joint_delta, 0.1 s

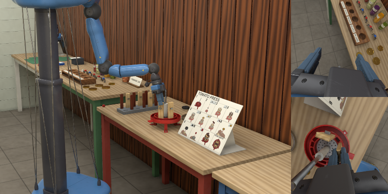R joints 69 6 91 -4 -83 18, 227 -642 939, 2 -26 -97, -100 -6 0, 11. L joints 38 8 129 0 -95 0, 460 512 1196, 53 41 -74, 62 -79 0, 94. Torso joints 845. Base. Camera -2069 -2100 1673, 80 55 -25, 57 -82 0

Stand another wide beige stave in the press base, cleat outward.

R500500499500501500515 L500500500500500500500 B500500500
